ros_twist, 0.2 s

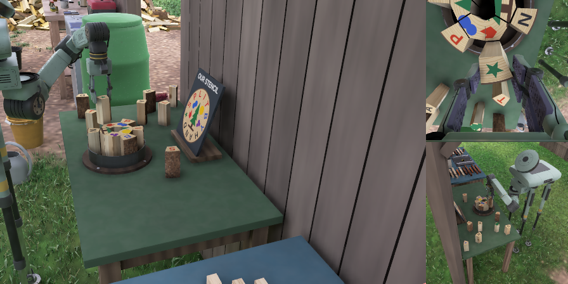R 498 -70 226, -1 -1 -100, -100 -4 1, 45. Base. Camera 231 -1570 775, 40 80 -44, 90 -43 4

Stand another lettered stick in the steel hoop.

twist: {linear: {x: 0.003, y: -0.011, z: -0.139}, angular: {x: 0.00, y: 0.00, z: 0.00}}
gripper: {position: 0.039}
cmd_vel: {linear: {x: 0.000, y: 0.000}, angular: {z: 0.00}}
